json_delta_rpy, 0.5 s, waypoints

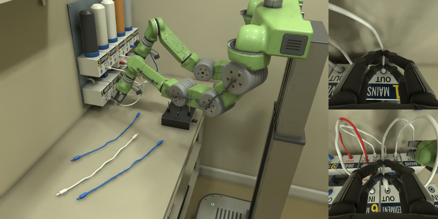R 652 -216 1041, 50 1 -86, 0 100 1, 0, tips 19 -8 148, 18 8 148, -18 8 148, -18 -7 147. L 697 -76 898, 48 0 -88, -1 100 0, 0, tips 19 7 147, 18 -7 148, -18 -7 148, -18 9 148. Base. Camera 60 1121 1691, 25 -81 -54, -95 -31 1

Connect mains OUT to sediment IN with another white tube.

{"right": {"position": {"x": 1.9, "y": 0.6, "z": -2.0}, "rotation": {"roll": 0.0, "pitch": 0.1, "yaw": 0.0}, "thumb": {"thumb_x": -0.2, "thumb_y": 41.4, "thumb_z": -32.6}, "index": {"index_x": 0.0, "index_y": -53.6, "index_z": -50.8}, "middle": {"middle_x": 0.0, "middle_y": -52.7, "middle_z": -49.7}, "ring": {"ring_x": 0.0, "ring_y": 51.6, "ring_z": -49.4}}, "left": {"position": {"x": -6.3, "y": 0.1, "z": 0.0}, "rotation": {"roll": 0.1, "pitch": -1.0, "yaw": 0.0}, "thumb": {"thumb_x": -0.3, "thumb_y": -39.9, "thumb_z": -32.4}, "index": {"index_x": 0.0, "index_y": 53.6, "index_z": -52.8}, "middle": {"middle_x": 0.0, "middle_y": 52.9, "middle_z": -51.5}, "ring": {"ring_x": 0.0, "ring_y": -53.6, "ring_z": -51.4}}, "base": {"forward": 0.3, "left": 0.1, "turn_left": 0.0}}
